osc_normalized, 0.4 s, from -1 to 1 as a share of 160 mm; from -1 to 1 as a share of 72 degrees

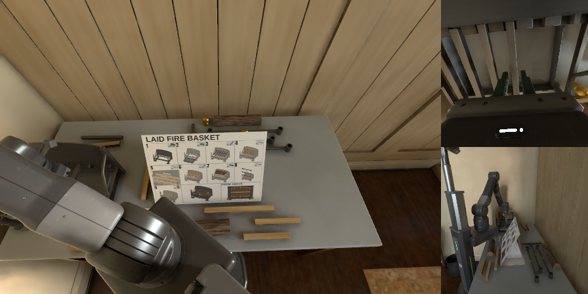R 505 62 109, 0 -1 -100, -77 -63 0, 26. Base. Camera -123 -54 810, 34 -43 -83, -78 -62 0

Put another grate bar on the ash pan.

[-0.004, -0.007, 0.577, 0.000, 0.000, 0.000, 0.53, 0.000, 0.000, 0.000]
